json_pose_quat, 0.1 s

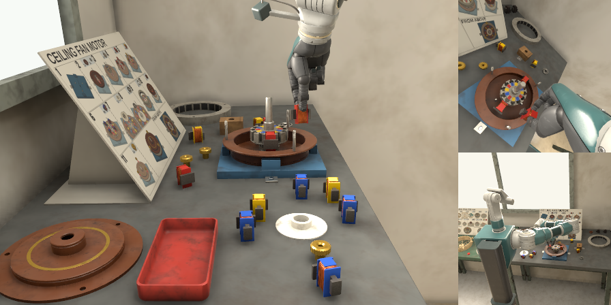R 488 -211 128, -2 19 -98, 11 -98 -19, 4, tips 15 34 123, 16 60 125, 6 45 63, -10 42 56, -22 41 51. Base. Camera 599 619 332, 4 -94 -34, -100 -3 -4
{"arm": {"position": [0.488, -0.211, 0.128], "rotation": [0.094, -0.994, -0.055, 0.004], "gripper": 0.004, "thumb": [0.015, 0.034, 0.123], "index": [0.016, 0.060, 0.125], "middle": [0.006, 0.045, 0.063], "ring": [-0.010, 0.042, 0.056], "little": [-0.022, 0.041, 0.051]}, "base": [0.000, 0.000, 0.000]}

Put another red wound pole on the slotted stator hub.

{"arm": {"position": [0.492, -0.249, 0.114], "rotation": [0.099, -0.995, -0.002, 0.002], "gripper": 0.000, "thumb": [0.020, 0.072, 0.103], "index": [0.024, 0.021, 0.102], "middle": [0.006, 0.045, 0.062], "ring": [-0.011, 0.043, 0.055]}}
